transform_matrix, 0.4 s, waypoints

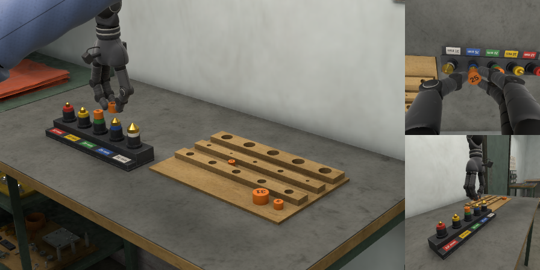R 618 -1 146, 0 4 -100, -11 99 4, 18, tips 0 -20 176, 15 19 177, -15 22 178. Camera -223 -1445 751, 57 72 -39, 78 -63 -4
matrix: -0.994 -0.109 0.002 0.618 -0.109 0.993 0.039 -0.001 -0.006 0.038 -0.999 0.146; gripper: 0.018; thumb: 0.000 -0.020 0.176; index: 0.015 0.019 0.177; middle: -0.015 0.022 0.178

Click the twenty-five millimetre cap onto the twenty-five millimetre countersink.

matrix: -0.993 -0.118 0.000 0.618 -0.118 0.992 0.042 0.000 -0.005 0.042 -0.999 0.137; gripper: 0.003; thumb: 0.000 0.008 0.163; index: 0.015 0.000 0.169; middle: -0.015 -0.003 0.168
